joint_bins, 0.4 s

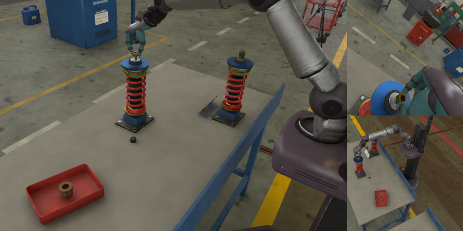R joints -9 44 -19 62 21 39 -11, 754 9 1065, 0 0 -100, 100 -1 0, 8, tips 15 30 124, 15 63 125, 7 45 63, -10 43 56, -22 42 51. Torso joints 695. Base. Camera 65 869 1502, 42 -72 -55, -84 -54 7

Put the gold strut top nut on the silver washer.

129 129 129 131 129 124 127 0 128 128 128 128 128 128 128 128 128 128 128 128 128 128 128 128 128 128 128
